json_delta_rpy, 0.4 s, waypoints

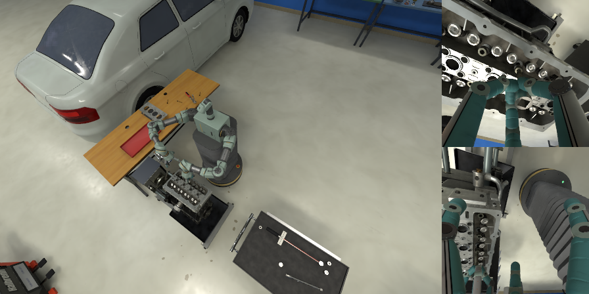R 466 -145 1025, -12 9 -99, -96 25 14, 142, tips 0 -82 146, 71 41 147, -71 41 147. L 525 68 969, 18 3 -98, -84 53 -13, 0, tips 0 11 142, 3 1 139, -3 -9 141. Base. Camera 747 730 2515, -36 -34 -87, -57 82 -9

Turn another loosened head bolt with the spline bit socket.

{"right": {"position": {"x": -0.1, "y": 1.6, "z": 0.2}, "rotation": {"roll": -0.2, "pitch": 0.0, "yaw": 0.0}, "index": {"index_x": -0.8, "index_y": -0.4, "index_z": 0.1}}, "left": {"position": {"x": 5.0, "y": 7.8, "z": 2.5}, "rotation": {"roll": -3.1, "pitch": -0.1, "yaw": 19.7}, "thumb": {"thumb_x": 0.0, "thumb_y": -5.7, "thumb_z": -2.1}, "index": {"index_x": -2.1, "index_y": -0.7, "index_z": -0.8}, "middle": {"middle_x": 2.7, "middle_y": 8.8, "middle_z": -2.4}}, "base": {"forward": -0.1, "left": 0.1, "turn_left": 0.0}}
